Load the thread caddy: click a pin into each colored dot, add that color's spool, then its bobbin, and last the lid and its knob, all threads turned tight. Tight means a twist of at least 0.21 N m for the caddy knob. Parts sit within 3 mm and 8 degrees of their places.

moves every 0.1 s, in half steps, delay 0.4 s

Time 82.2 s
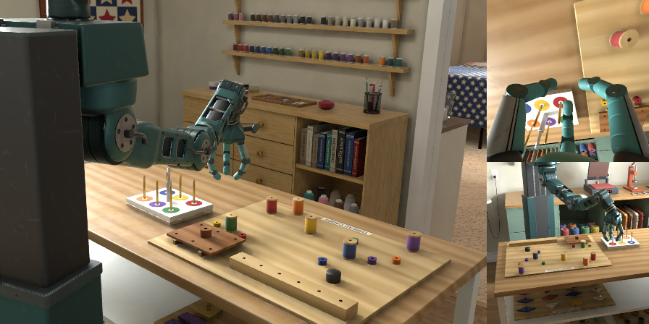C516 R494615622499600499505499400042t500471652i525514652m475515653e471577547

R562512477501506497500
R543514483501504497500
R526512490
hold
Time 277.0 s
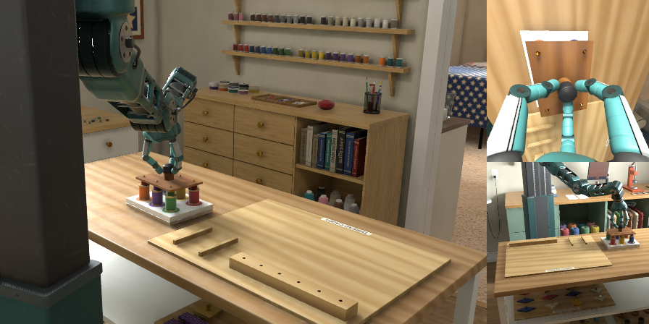C516 R449609619508597521591484539030t500475652i519511651m480512651e451553548

R498500501500570500500t500505498i493496497m506497498
R498500501502592499500t500506498i492495496m507496497
R496500502502604499500t500507497
R497500503500612500500m508496496
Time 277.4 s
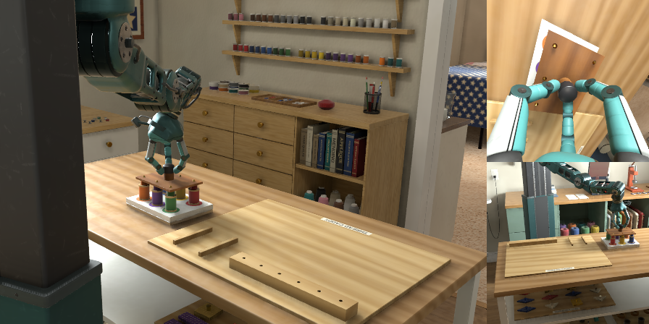C516 R449609619505598522584485551028t500476652i519511652m481511651e451549550

R497500503500614500500
R497500503500614500500
R500500504502614499500
R500500504502614499500
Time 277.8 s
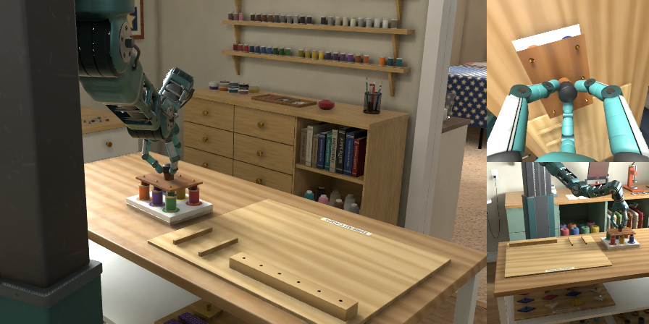C516 R449609619519597512597484480028t500477652i518511651m481511651e448561544

R500500504502614499500t500507498i491495496m509495496
R500500504502592499500t500508497i489494495m511494495
R500500504502548499500t500509497i488493494m512493495
Ri487492493m513493494
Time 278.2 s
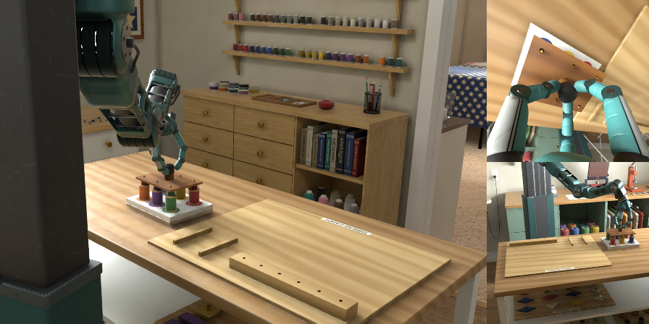C516 R449609619522597494549483414028t500477651i518511651m481511651e442563543

R499500503500502500500m513493494
Rm513493494
Rm513493494
R501502502500500500500
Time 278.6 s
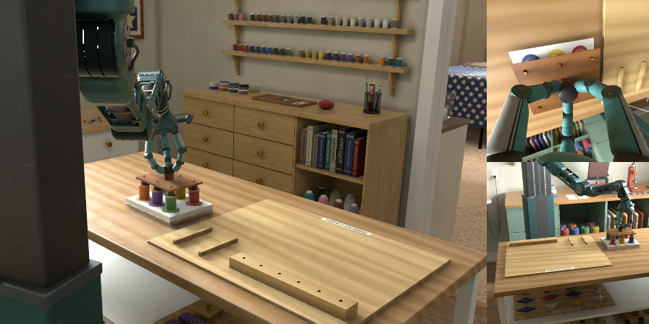C516 R449609619518597486509484402027t500478652i518511651m481511651e440561545

hold
hold
hold
R499500503498498501500t500506498i491495496m509496496
R499498503498488501500t500501499i498499499m502499499
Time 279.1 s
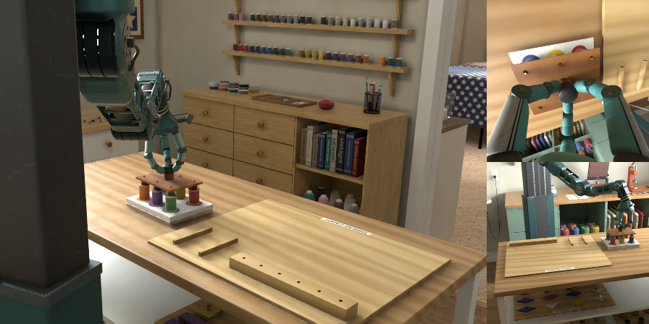C516 R449609619518597486508485402027t500478652i518511651m481511651e440561545

R498498501500450500500t500499500i501500500m499500500
R499500498500410500500t500499500
R500500496498388501500
R502502495498382501500
R502502495499382503500
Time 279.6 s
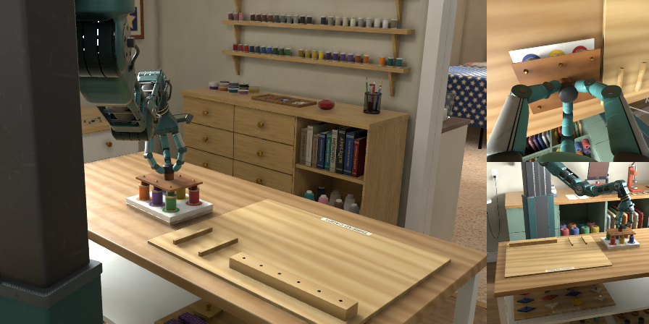C516 R449609619520597489523484404030t500477651i520511652m480512651e440562544

R500502496499384503500
R501500497498384501500
R503500497498384501500
R503500497499396503500
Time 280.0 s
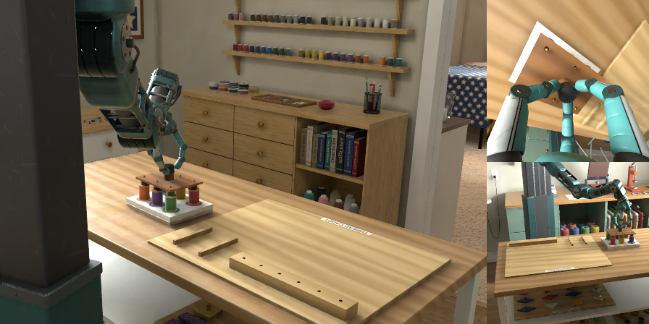C516 R449609619521597509591484461031t500476652i520511651m479512652e446564543

R504500498499408503500
R502498499498428501500
R499498498500464500500t500506498i494496498m506496498
R499498498500506500500t500508497i491495496m509495496
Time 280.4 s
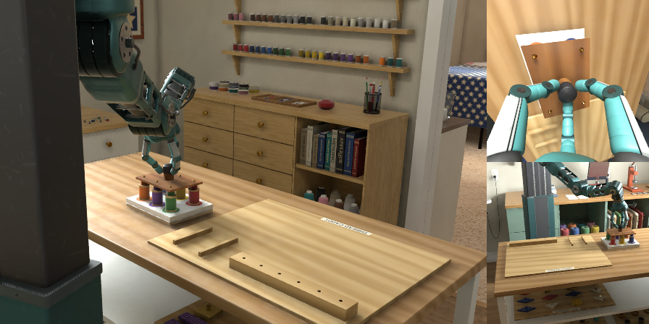C516 R449609619510597521594484531031t500476652i520511651m479512651e450555547

R498500501500552500500t500504498i495497498m504498498
R498500501500582500500t500504498i494497497m504497498
R496500502500600500500t500506498i493496497m506497498
R496500502500608500500t500507498m507496497
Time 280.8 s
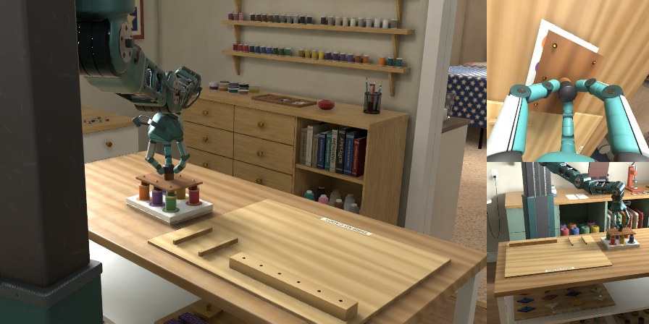C516 R449609619503597522581484556027t500477652i519511651m482511651e452548551

R496500502500612500500
R497500503500614500500
R497500503500616500500
R500500504502616499500t500507497i491495496m509495496
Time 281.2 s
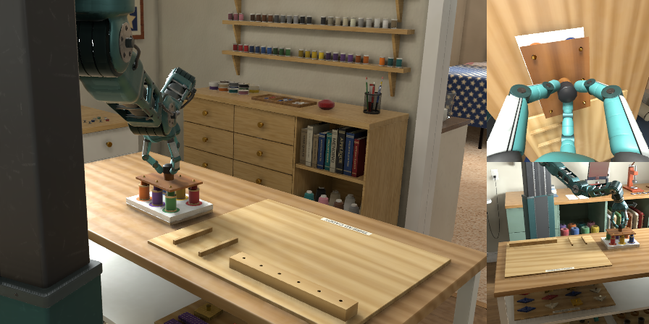C516 R449609619517597514598484491027t500477651i518510651m481511651e448560545

R500500504502614499500t500508497i489494495m510494495
R500500504502608499500t500509496i488493494m512493494
R500500504502570499500
R500500504500528500500
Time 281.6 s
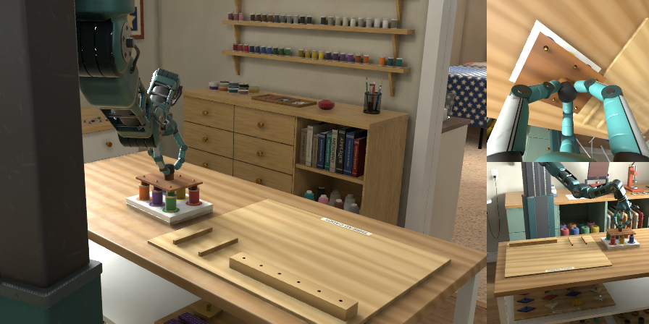C516 R449609619522597496558484420027t500478652i518510651m481511651e443564543

R500498504500506500500
hold
R499502503
hold
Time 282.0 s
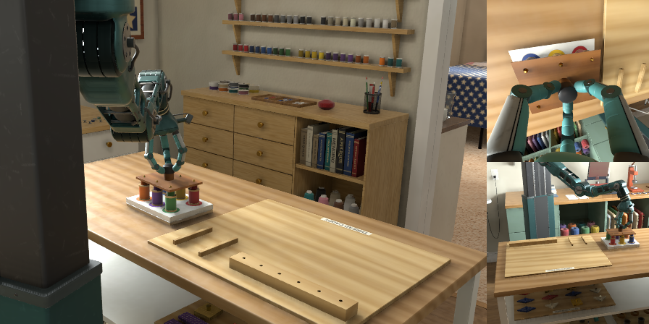C516 R449609619517597486510484402026t500478651i518510651m481511651e440561545

hold
hold
hold
R499500503t500506498i491495496m509495496
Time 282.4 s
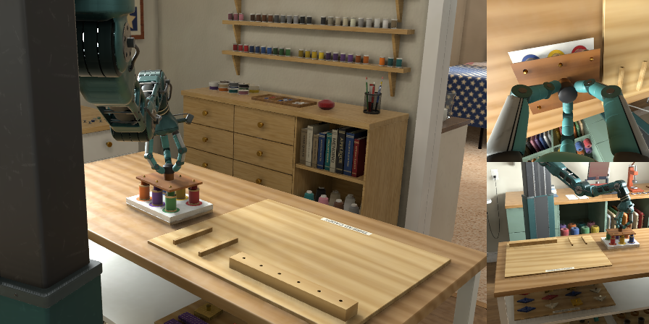C516 R449609619518597486509485402026t500478651i518510651m481511651e440561545

R498498505t500502499i497498499m503498499
Rt500499500i501500500m499500500
R500500504498492501500t500499500
R498500501498452501500t500498500i501501500m499501500
R498502496498410501500t500498500
R500502496498390501500t500498500i500500499m500500499
R500500496498386501500i500500499
R502500495500386500500
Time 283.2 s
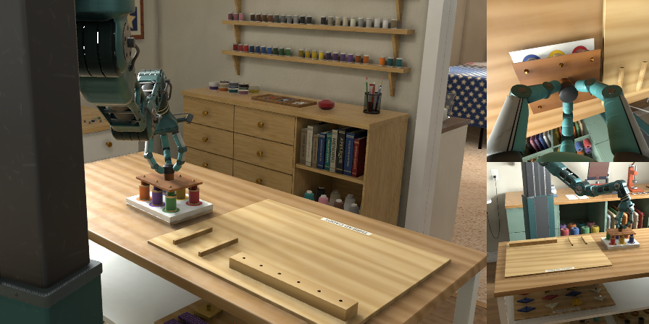C516 R449609620518597487515484402030t500477651i520512652m479512652e441561544

R503500497498384501500
R504500498498386501500t500499500i501501500m499500500
R504500498498386501500i502501501m499501501
R504500498498390501500
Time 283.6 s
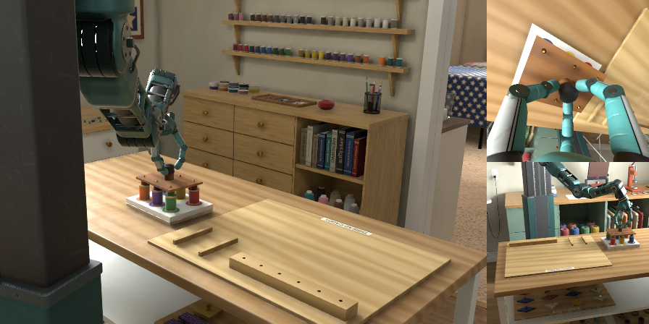C516 R449609619523597504581483443032t500475651i521512651m478512651e445564543

R502498499498396501500t500499501m499501501
R501498497501432502500t500502501i498499501m502499501
R499500498501472502500t500498501m503498501
Ri497498500
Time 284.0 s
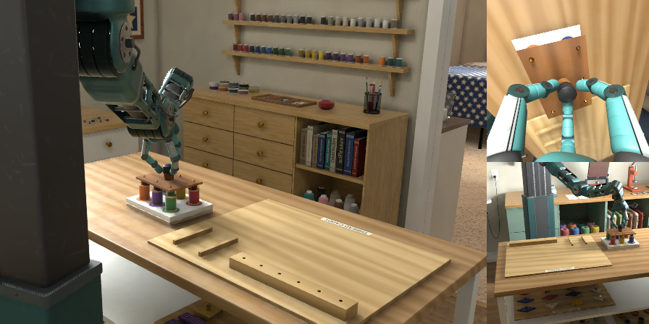C516 R449609619513597519596483523034t500474651i522512651m478513651e450554548

Ri496498500m504498500
R500500500i496498500m505497500
Ri496498500m501500500
Rt500504499i497498498m505497498
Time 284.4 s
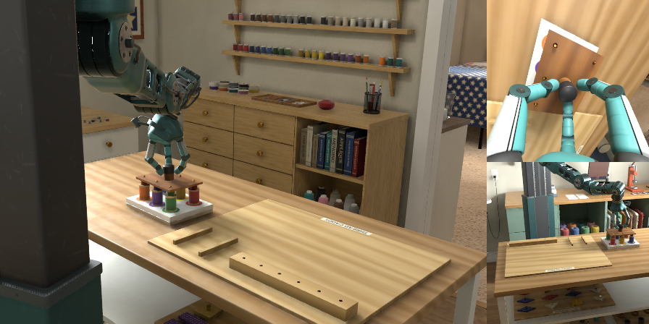C516 R449609619503597523579484560033t500474652i521512652m479512653e451546551

Rt500508497i492495495m510494494
Rt500516494i482490490m520489489
R500500500500502500500t500522489i473484481m529483480
R498498501500512500500t500523489i471483480m530483479
R497498499500526500500
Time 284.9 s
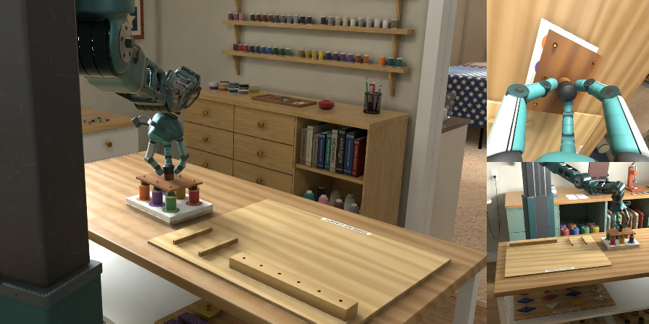C516 R449609619503597523579484559030t500474652i518511652m481511653e451546551

R497498499500534500500
R496498500500536500500
R496498502500528500500
R498498501502520499500
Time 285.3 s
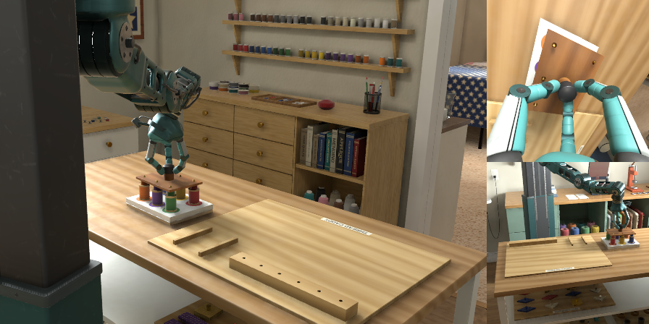C516 R449609619505597522582484554026t500477651i517510651m483510652e451549550

R498498501502514499500
R498498501502514499500
R498498501501514502500
R498498501501514502500
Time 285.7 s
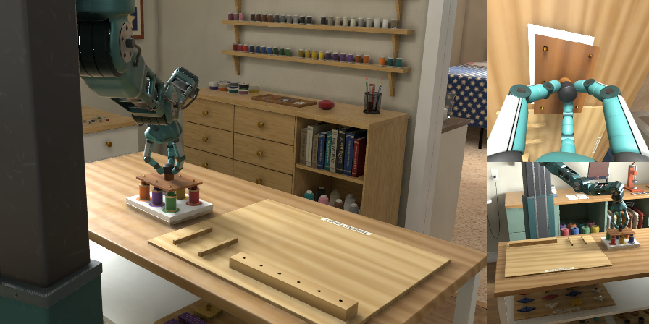C516 R449609619509598520592484535026t500477651i517510651m482510652e450553548

R498498501502520499500
R498498501502528499500
R498498501500528500500
R498498501500522500500
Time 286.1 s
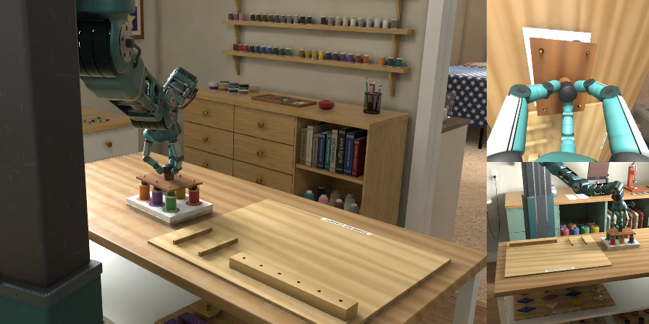C516 R449609619511598519595484527026t500477651i517510651m482510652e450555548

R498498501502516499500i471484480m531484479
R497498499502514499500i472485480m531483478
R499498498500514500500t500520490i472485480m531484479
R499498498501514502500i472485481m532483479
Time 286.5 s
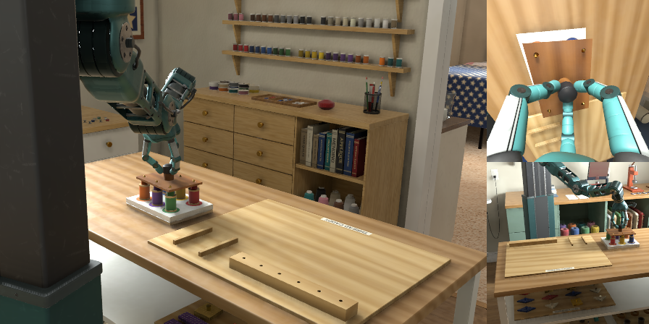C516 R449609619514598517598484511025t500478651i517510651m482510652e449557546

R499498498501514502500i472485481m532484479
R499498498500514500500i472486481m532484479
R497498499500514500500i472486481m532483478
R499498498500500500500i472486481m532483478
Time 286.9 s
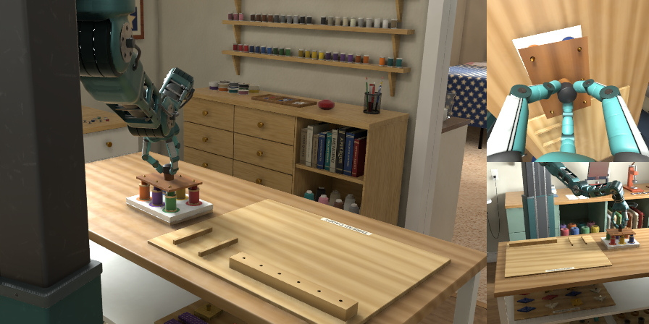C516 R449609619516597516599484502025t500478651i516509651m481511652e449559546

Ri472486481m533483477
Ri472486481m532484478
Ri472487481m533484477
Ri472487481m533484477
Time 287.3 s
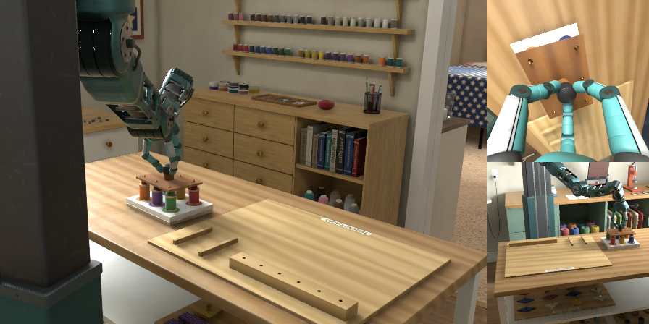C516 R449609619517598514599484495025t500478651i516509651m481511652e449559545

Rt500518491i474488483m530485480
Rt500508497i488494494m515493493
R499498498500500500500t500499500i500500501m500500501
Ri501500500m499500500
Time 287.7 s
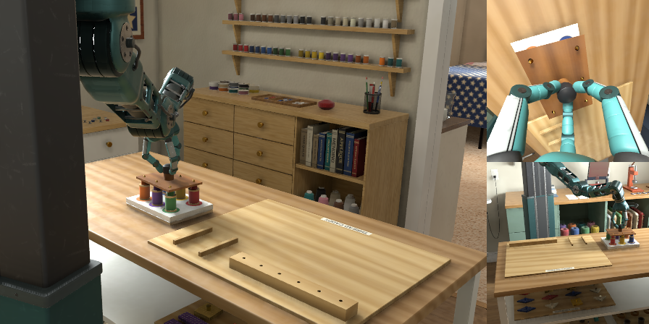C516 R449609619516598515599484498025t500478651i516509651m481511652e449559546

R499496498t500499500i501501500m499501500
R499486498t500498500i501501499m499501499
R500468500t500496500i502501499m497502499
R499450494i503502499
R499438483i505503500m496502500
R500444470t500499501i505503501
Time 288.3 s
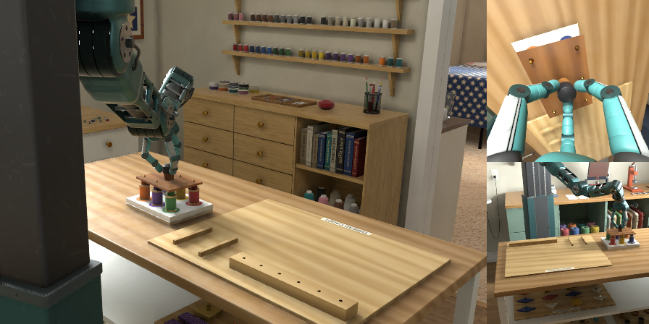C516 R449608619516598515599484498030t500476651i518511652m479512653e449558546

R500456461
R499476468t500499501
R498490486i502501501
hold
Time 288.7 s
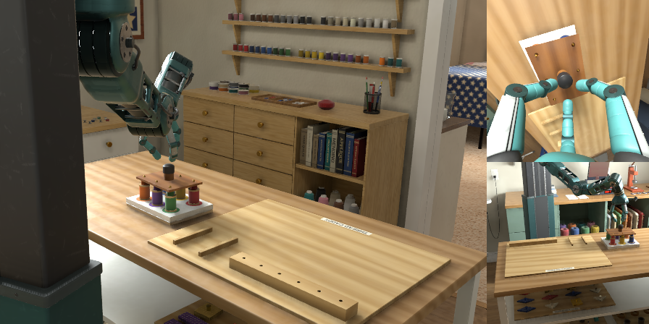C516 R449596616516598515599484498038t500472651i522513651m476514652e449559545

R501500502
hold
hold
hold
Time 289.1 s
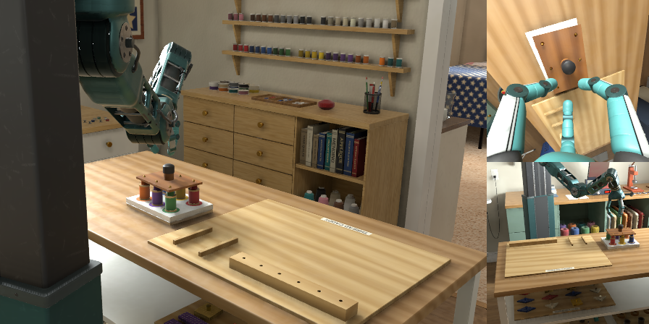C516 R448592612516598515599484498041t500471652i525514652m475514653e449562544

hold
hold
hold
hold
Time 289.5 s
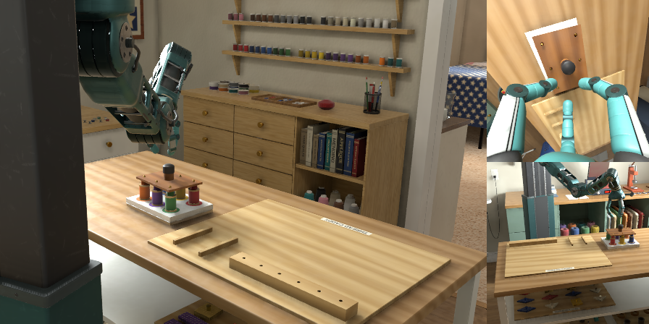C516 R449593612516598515599484498041t500471652i525515653m475514653e449562544

hold
hold
hold
hold
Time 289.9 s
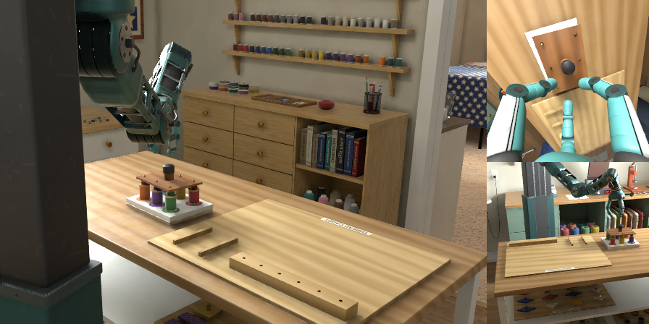C516 R449593612516598515599484498041t500471652i525515653m475514653e449562544

hold
hold
hold
hold
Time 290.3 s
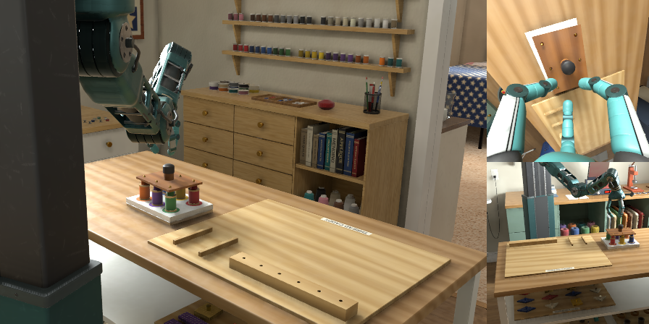C516 R449593612516598515599484498041t500471652i525515653m475514653e449562544

done
